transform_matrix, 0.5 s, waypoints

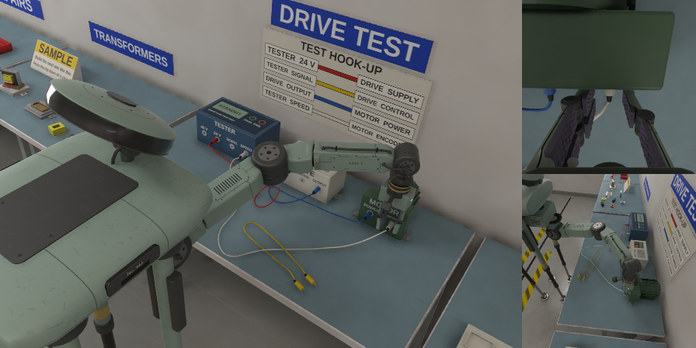R 753 -400 69, 5 0 -100, -2 -100 0, 34. Base. Camera -371 -671 1053, 67 44 -60, 58 -81 5
matrix: 0.998 -0.021 0.053 0.753 -0.021 -1.000 0.003 -0.400 0.053 -0.004 -0.999 0.069; gripper: 0.034
base: 0.000 0.000 0.000

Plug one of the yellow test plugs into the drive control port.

matrix: 0.895 -0.445 0.044 0.670 -0.444 -0.896 -0.019 -0.371 0.048 -0.002 -0.999 0.096
